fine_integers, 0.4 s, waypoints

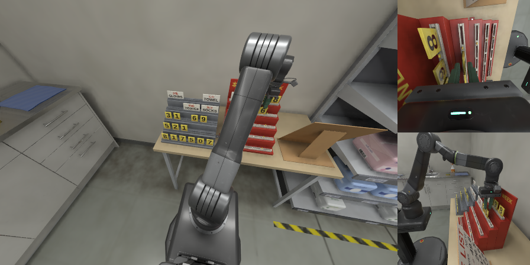R 617 -253 247, -1 0 -100, -100 -1 0, 18. Base. Camera -89 13 702, 67 12 -73, 18 -98 0
61720,-25274,24748,22287,-22123,-91,1775,0,0,0

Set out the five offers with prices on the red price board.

60869,-23444,26654,22290,-22127,-78,1775,9,-12,6
